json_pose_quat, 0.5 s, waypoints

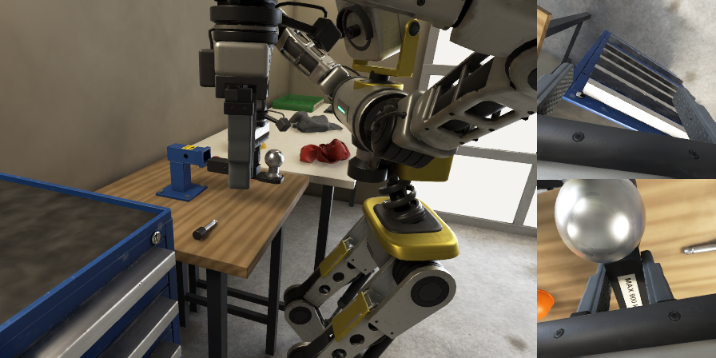R 312 -55 118, 1 0 -100, 32 95 0, 32. L 305 407 303, 0 0 -100, 0 100 0, 110. Base. Camera 282 782 426, -1 -93 -37, -100 0 4
{"right": {"position": [0.312, -0.055, 0.118], "rotation": [0.003, 0.163, 0.987, 0.000], "gripper": 0.032}, "left": {"position": [0.305, 0.407, 0.303], "rotation": [0.001, 0.000, -1.000, 0.001], "gripper": 0.110}, "base": [0.000, 0.000, 0.000]}

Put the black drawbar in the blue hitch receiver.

{"right": {"position": [0.318, -0.097, 0.127], "rotation": [0.003, 0.166, 0.986, 0.001], "gripper": 0.000}, "left": {"position": [0.304, 0.407, 0.304], "rotation": [0.000, 0.000, -1.000, 0.000]}}
